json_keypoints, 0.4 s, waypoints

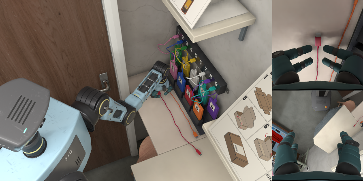R 330 -81 565, 0 0 -100, 0 100 0, 112, tips 19 -66 131, 19 66 131, -19 66 131, -19 -66 131. L 122 674 17, -2 2 -100, 60 80 0, 22, tips 19 19 109, 19 -19 109, -19 -19 109, -19 19 109. Base. Camera 502 -124 1240, -34 50 -80, 87 49 -6
{"right": {"points": [330.7, -81.0, 684.7, 330.5, -147.1, 564.8, 330.5, -15.4, 564.6], "thumb": [18.6, -65.8, 131.2], "index": [18.6, 65.7, 131.2], "middle": [-18.6, 65.7, 131.2], "ring": [-18.6, -65.7, 131.2]}, "left": {"points": [124.1, 672.3, 136.6, 134.6, 690.8, 16.7, 109.4, 657.5, 16.6], "thumb": [18.6, 18.9, 109.1], "index": [18.6, -19.1, 108.9], "middle": [-18.6, -19.0, 109.4], "ring": [-18.6, 19.1, 109.4]}, "base": [0.0, 0.0, 0.000]}

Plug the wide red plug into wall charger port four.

{"right": {"points": [330.9, -80.6, 684.7, 330.5, -146.7, 564.8, 330.5, -15.0, 564.5]}, "left": {"points": [119.5, 676.4, 124.2, 135.8, 690.7, 4.4, 110.5, 657.2, 4.3], "thumb": [18.6, 19.6, 109.1], "index": [18.6, -19.8, 109.3], "middle": [-18.6, -19.1, 109.3], "ring": [-18.6, 19.2, 109.4]}}
